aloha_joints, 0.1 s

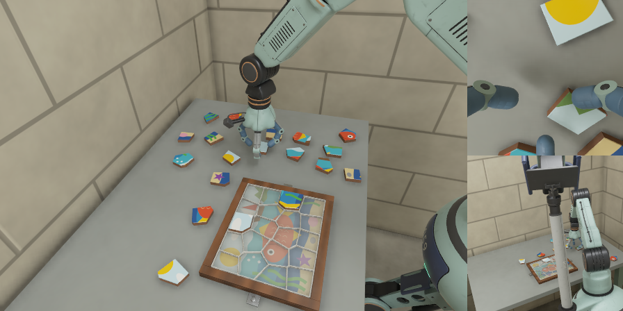R joints 20 40 92 5 41 57, 497 -192 35, 0 1 -100, 16 -99 -1, 53, tips 0 -35 136, 30 17 136, -30 18 136. Torso joints 276. Base. Camera 315 467 580, 29 -71 -64, -94 -33 -5
[0.356, 0.706, 1.598, 0.082, 0.712, 0.994, 0.38, 0.000, -0.035, 0.136, 0.030, 0.017, 0.136, -0.030, 0.018, 0.136, 0.276, 0.000, 0.000, 0.000]

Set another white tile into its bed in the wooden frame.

[0.407, 0.745, 1.535, 0.081, 0.732, 1.031, 0.37, 0.000, -0.034, 0.136, 0.030, 0.017, 0.136, -0.030, 0.018, 0.136, 0.276, 0.000, 0.000, 0.000]
